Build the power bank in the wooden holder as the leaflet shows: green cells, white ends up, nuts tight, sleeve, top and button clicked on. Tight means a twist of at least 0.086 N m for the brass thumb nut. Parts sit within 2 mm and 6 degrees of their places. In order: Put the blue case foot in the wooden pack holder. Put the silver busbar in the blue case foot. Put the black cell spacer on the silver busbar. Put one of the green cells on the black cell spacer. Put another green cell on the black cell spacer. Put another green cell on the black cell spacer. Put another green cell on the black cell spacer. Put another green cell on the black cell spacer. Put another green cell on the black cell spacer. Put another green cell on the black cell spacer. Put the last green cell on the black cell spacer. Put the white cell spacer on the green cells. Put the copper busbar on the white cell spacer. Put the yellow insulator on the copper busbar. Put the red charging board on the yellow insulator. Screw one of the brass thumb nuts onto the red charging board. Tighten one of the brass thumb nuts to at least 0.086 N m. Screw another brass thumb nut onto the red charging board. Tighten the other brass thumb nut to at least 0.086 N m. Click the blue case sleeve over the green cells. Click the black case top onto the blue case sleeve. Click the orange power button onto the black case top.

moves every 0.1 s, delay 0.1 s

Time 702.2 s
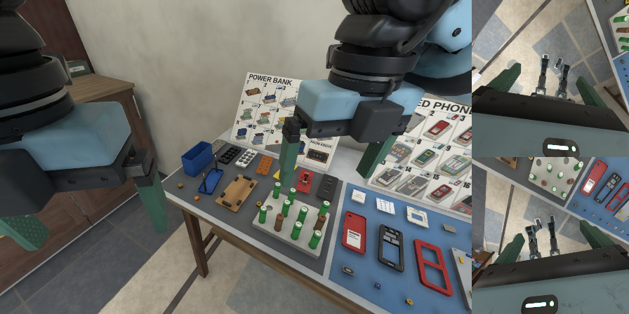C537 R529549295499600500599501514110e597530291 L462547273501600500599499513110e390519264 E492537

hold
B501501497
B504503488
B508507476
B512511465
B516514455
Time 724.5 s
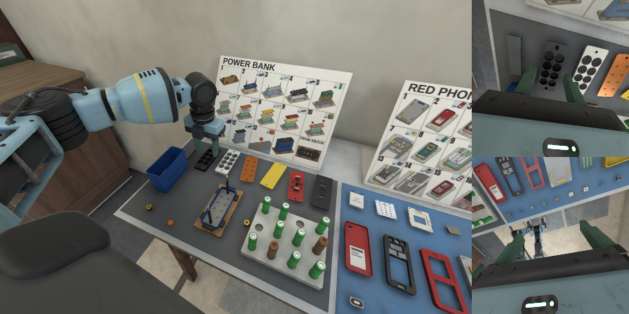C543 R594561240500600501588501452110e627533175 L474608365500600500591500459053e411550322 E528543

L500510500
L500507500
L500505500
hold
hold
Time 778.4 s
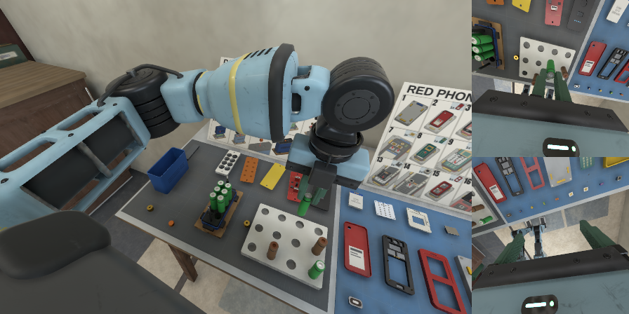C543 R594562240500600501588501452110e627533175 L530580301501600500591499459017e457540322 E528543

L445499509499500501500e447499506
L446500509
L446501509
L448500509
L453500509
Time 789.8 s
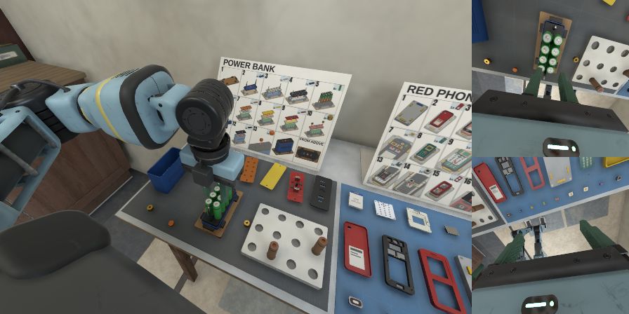C543 R594562240500600501588501452110e627533176 L486590311500600500591500458040e410545322 E528543

L505506550
L505509550
L505511550e512501503
L505513551501499501500
L504515550
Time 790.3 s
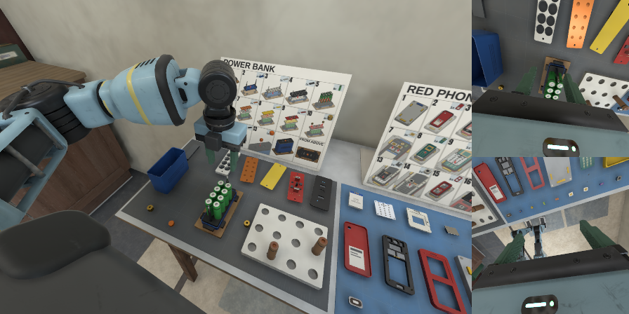C543 R594562240500600501588501452110e627533175 L489592337500600499591499459053e414547323 E528543

L504521545
L504526540501499500500
L503526526
L501523513
L501514504
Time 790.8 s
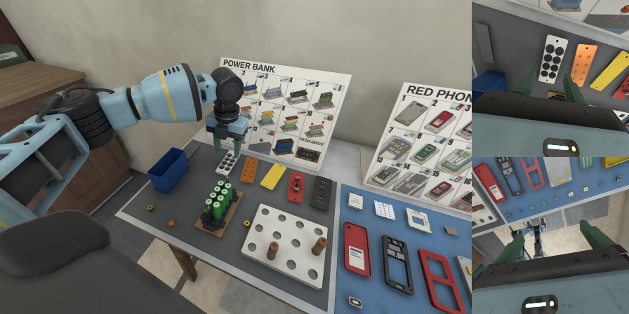C543 R594563240500600501588501452110e627533175 L491603359500600499592500461053e423551324 E528543

hold
hold
hold
L500507500
L501513499500501500500
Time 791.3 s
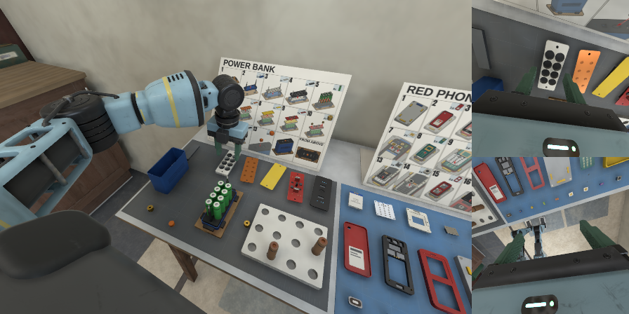C543 R594562240500600501588501452110e627533175 L492607360500600500592500461053e423553324 E528543

L501514498e501503500
L500511499
L500507500
L500506500
hold
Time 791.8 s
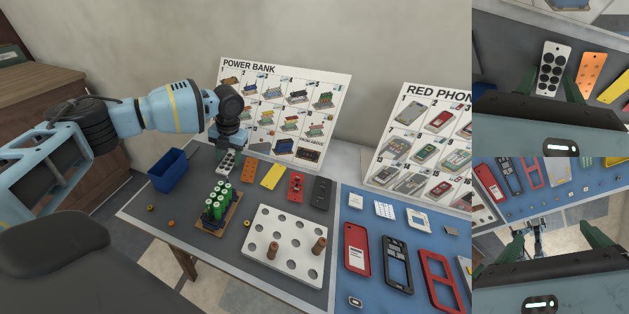C543 R594562240500600501588501452110e627533175 L492613360500600500592500460053e424555324 E528543

hold
L500499500500500500481
hold
L500500500
hold
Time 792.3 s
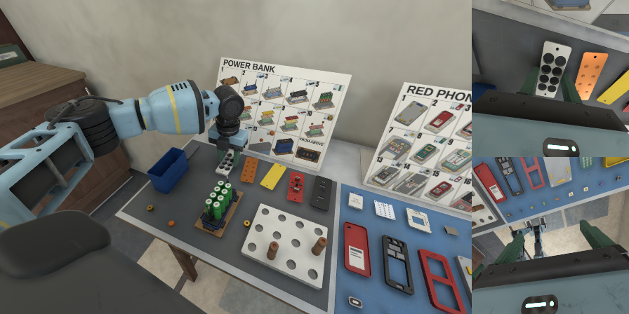C543 R594562240500600501588501452110e627533175 L492613360500600500592500460043e424555324 E528543

L500499500
L500495500
L500488500
L500477499
L500468495
L500464487
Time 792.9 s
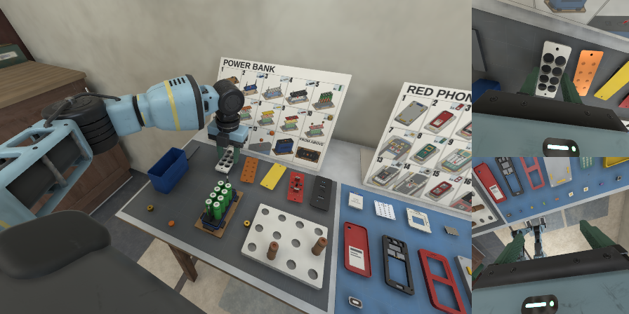C543 R594562240500600501588501452110e627533175 L492608359500600500592500460043e423553324 E528543

L500465478e490484499
L499472467e486485498
L498481459499501500500
L498489455
L498492454499501500500
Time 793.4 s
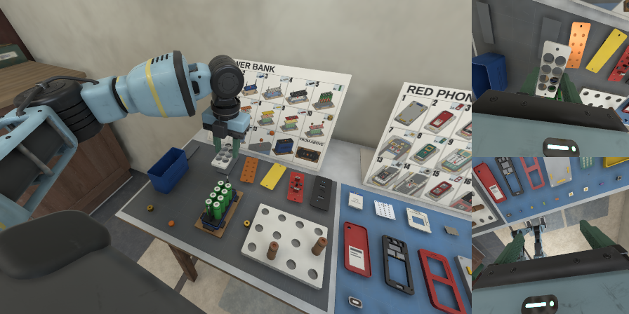C543 R594562240500600501588501452110e627533175 L491592345500600501592500460043e418546324 E528543

L499496458
L499498464
L500499475
L500499485
L500500493
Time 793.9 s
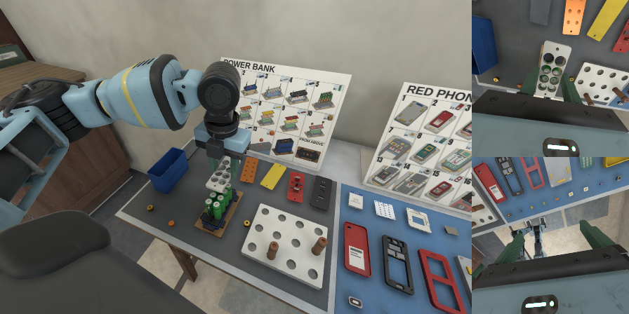C543 R594562240500600501588501452110e627533175 L490589325500600500591500459043e414546323 E528543

hold
hold
L500500500
L500500499
L498501496500501500500
L497501492
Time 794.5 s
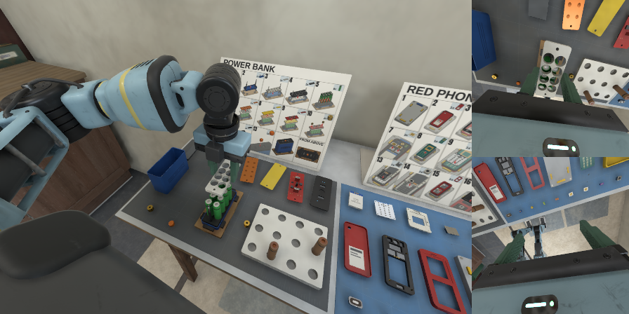C543 R594562240500600501588501452110e627533175 L490589323500600500591500459043e414546323 E528543

L495502488
L494503486e492498498
L495503488
L496503492
L498505495
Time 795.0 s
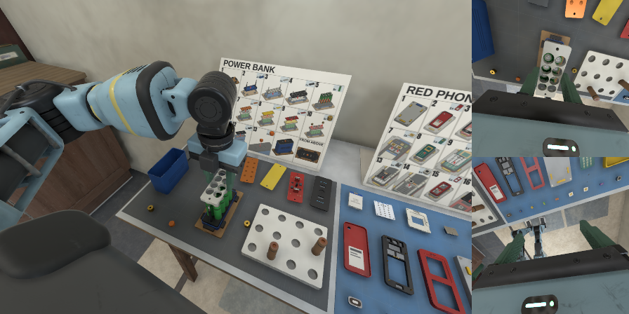C543 R594563240500600501588501452110e627533175 L488591318500600500591500458043e411546322 E528543

L499506498
L500506500
L500506501
L500505500
L500504500
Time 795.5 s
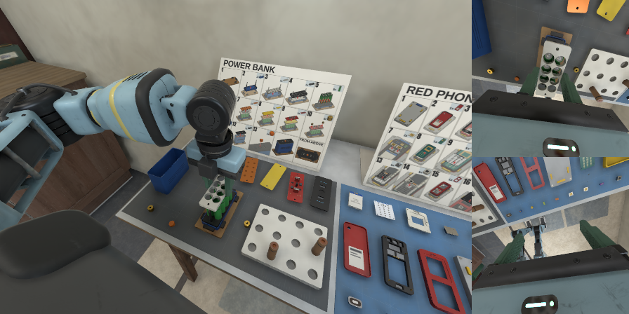C543 R594563240500600501588501452110e627533175 L487594316499600500591500458043e411548322 E528543

hold
hold
hold
L500505500
L500509499
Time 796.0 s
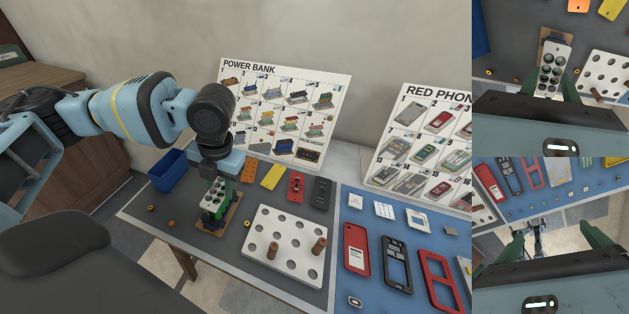C543 R594563240500600501588501452110e627533175 L487595317500600500591500458043e411548322 E528543

L500509499
L500505500
L500503500
hold
hold
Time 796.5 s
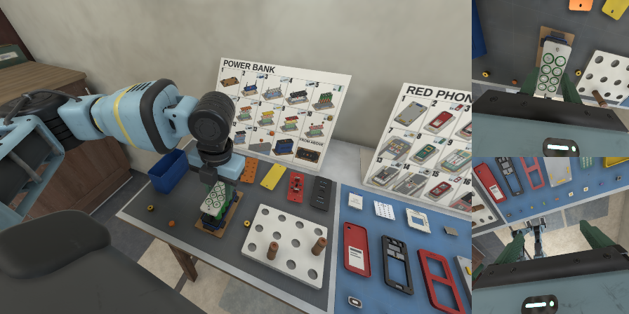C543 R594563240500600501588501452110e627533175 L487599316500600500591500458043e410550322 E528543

hold
L500500500500500500514
L500500500500500500509
hold
hold
L500494500
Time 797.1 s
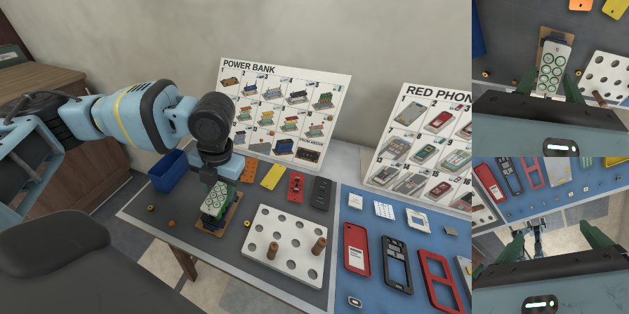C543 R594563240500600501588501452110e627533175 L487599316500600500591500458052e410550322 E528543

L501484501
L506483509500498499500
L514492523500495500500
L521501535500494500500
L525505542500495500500e526499506
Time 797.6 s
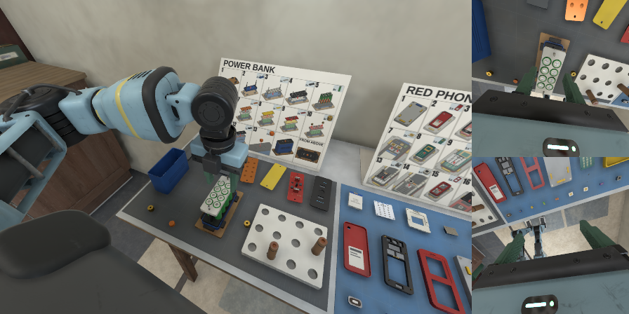C543 R594563240500600501588501452110e627533176 L490593321500600500592500462052e413548323 E528543

L526508544501495500500e530498506
L526510544501495500500
L525515542501494500500
L523521539501494500500
L518525531501495500500
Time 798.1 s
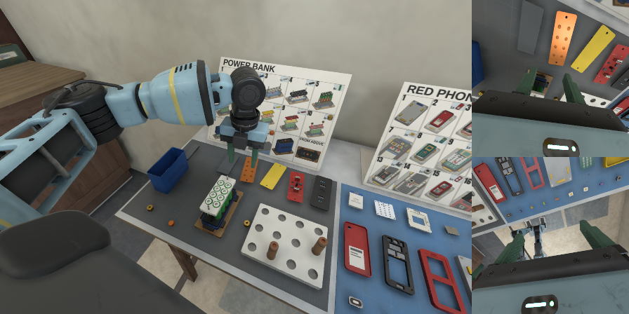C543 R594562240500600501588501452110e627533175 L504597344500600499596500471052e429549325 E528543

L511525518
L505519508
hold
L500502500
hold
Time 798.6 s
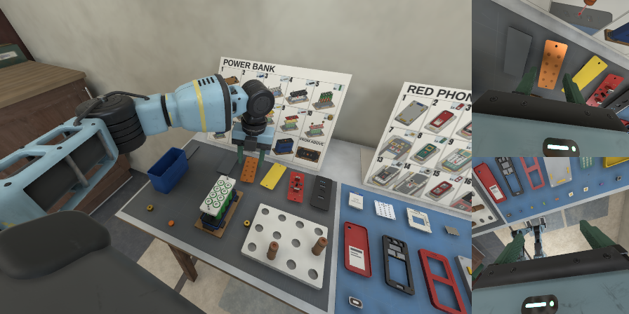C543 R594562240500600501588501452110e627533175 L509607353500600499597500476052e438553325 E528543

hold
L500508500
L499516500
L499516499e499504499
L500510500
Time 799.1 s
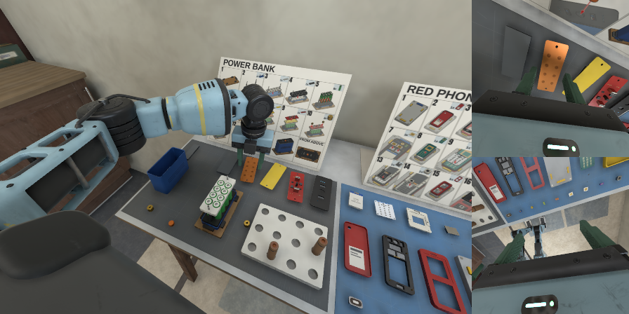C543 R594562240500600501588501452110e627533175 L509611352500600500597500476052e437555325 E528543

L500505500
L500505500
hold
hold
L500500500500500500481
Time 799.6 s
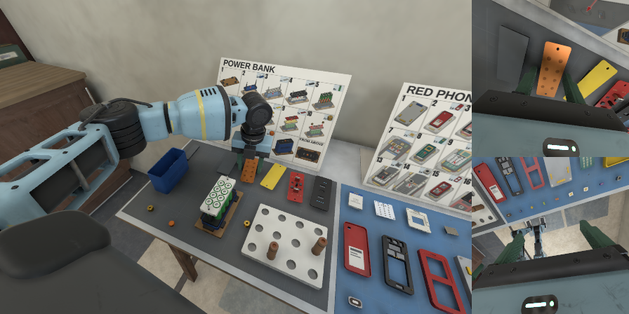C543 R594563240500600501588501452110e627533175 L509615353500600500597500476052e438556325 E528543

hold
hold
hold
L500499500
L500494500
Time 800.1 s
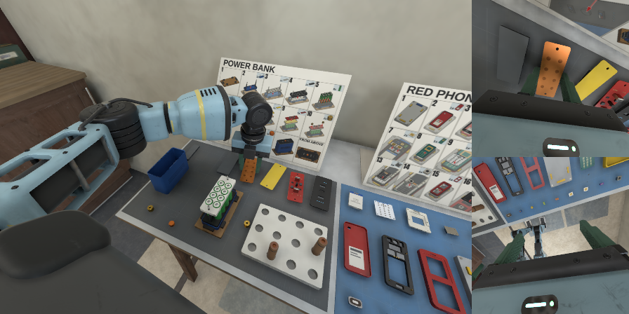C543 R594563240500600501588501452110e627533175 L509615353500600499597500476041e438556325 E528543

L500487499
L500476498
L498467496
L494461490500501500500
L489461483500502500500e483481501
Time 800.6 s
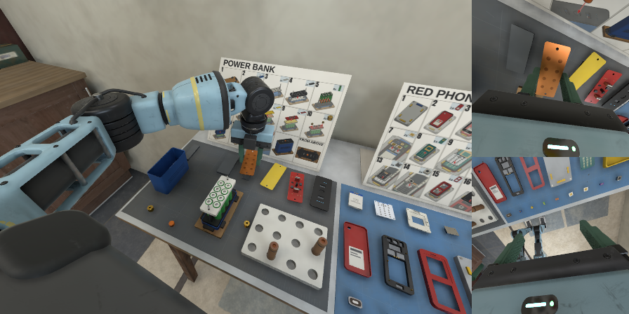C543 R594563240500600501588501452110e627533175 L508603351500600500597500476041e436552325 E528543

L484467474500504500500e477484500
L479477467499506500500e474490499
L476487462499507500500e470497497
L475495460499508500500e471499496
L477500463499507500500
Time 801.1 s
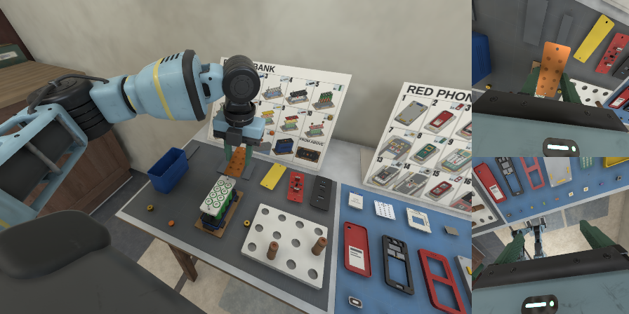C543 R594562240500600501588501452110e627533175 L498590335501600501594500466041e423546325 E528543

L481502469499505501500
L487502478499504501500
L492502487
L496501494499501500500
hold
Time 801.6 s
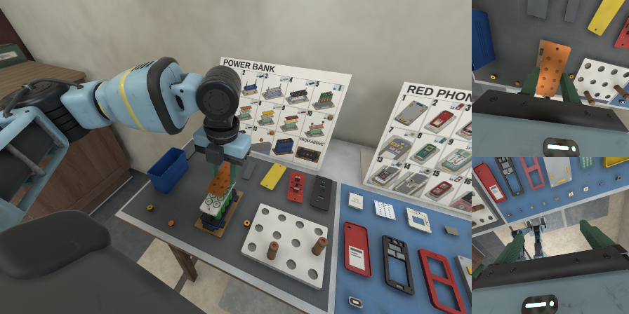C543 R594562240500600501588501452110e627533175 L490590322500600500591500459041e414546323 E528543

hold
hold
L499501496
L497502493
L495502490
L494503488
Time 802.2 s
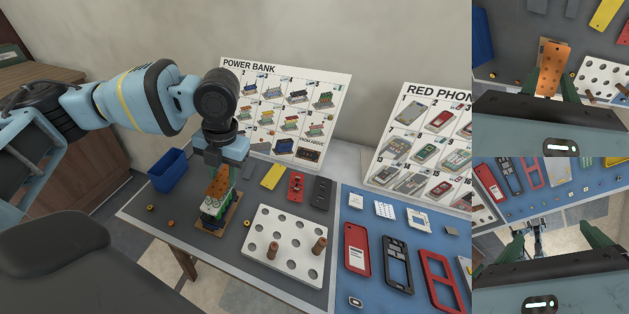C543 R594562240500600501588501452110e627533175 L489590321500600500591500458041e413546323 E528543

L495503489
L497503492
L499504496
L499506499
L499508500
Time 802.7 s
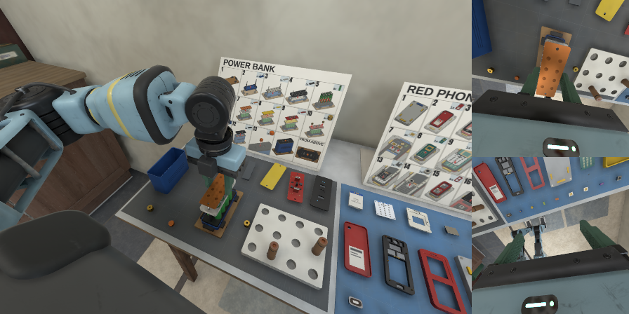C543 R594562240500600501588501452110e627533175 L487592316500600500591500458041e411547322 E528543

L500510500
L500509500
L500506500
hold
L500502500
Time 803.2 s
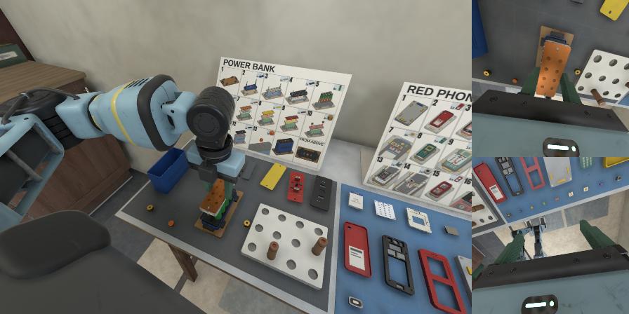C543 R594562240500600501588501452110e627533175 L487596316500600500591500458041e410549322 E528543

hold
hold
L500501500501500500514
L500501500501500500510
hold
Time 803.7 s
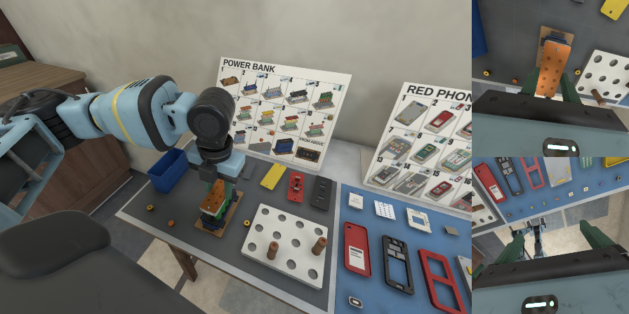C543 R594562240500600501588501452110e627533175 L487597316499600500591500459041e411550322 E528543

hold
hold
hold
L500494500
L501483501e500489501
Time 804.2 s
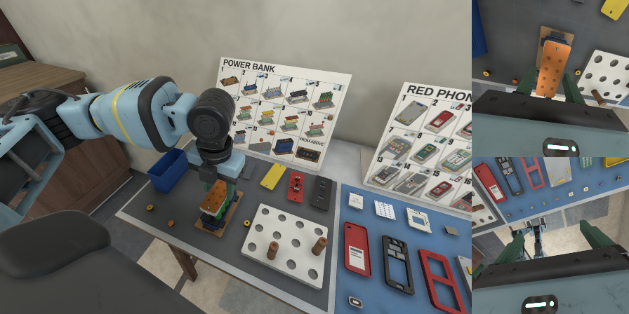C543 R594562240500600501588501452110e627533175 L487597316499600500591500459051e411550322 E528543

L509480507500501500500
L524486517500504500504
L535495525500505500500
L538503528500504500497
L538508529500503500500
